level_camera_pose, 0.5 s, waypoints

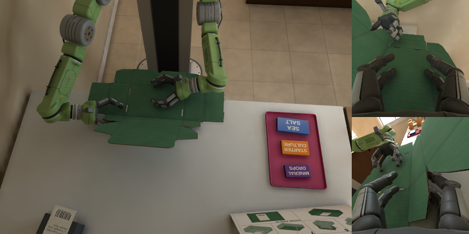R -228 1035 499, 94 34 9, -2 30 -95, 53, tips 18 -34 147, 18 34 146, -18 34 146, -18 -35 147. L -93 1042 603, -96 28 -4, -4 -1 100, 67, tips 18 41 147, 18 -41 147, -18 -40 146, -18 41 147. Base. Camera 1932, -1 90 43, 100 1 0
R443759375594534509498530405053t500500500i500500500m500500500r500500500 L477761401404528496496499600067t500500500i500500500m500500500r500500500 B500500500

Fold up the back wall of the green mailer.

R440759374594535505494527404052t500499499 L478761400405532498497497600072t500505500i500495500m500476498r500506500
